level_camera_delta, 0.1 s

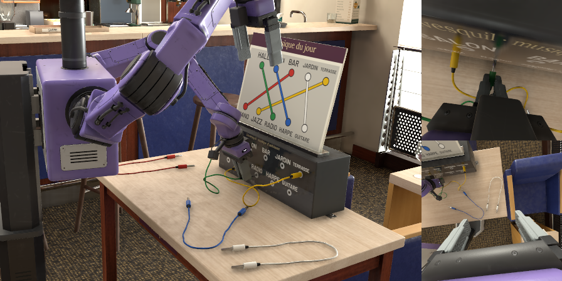R 109 163 1133, 22 97 11, 56 -4 -83, 94. L 123 590 1546, 32 93 20, 53 0 -85, 13. Base. Camera 644, 1 30 95, 100 -3 0

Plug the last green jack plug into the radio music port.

R501500501 L506501505500500500488 B500500500
